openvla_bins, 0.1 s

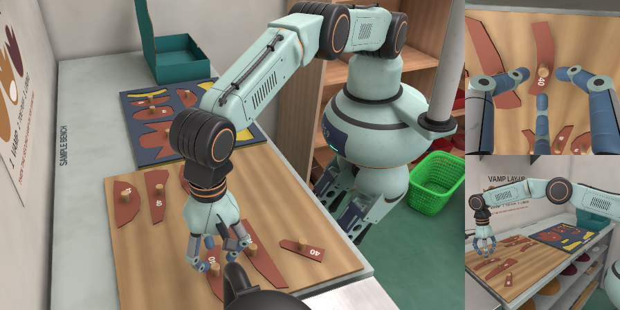R -32 180 691, 4 82 57, -99 -4 13, 39, tips 0 -28 147, 24 14 147, -24 13 147. Base. Camera 621, -1 -81 -59

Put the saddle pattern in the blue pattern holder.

128 136 133 128 128 128 43 128 138 129 120 123 128 136 123 128 128 128 128
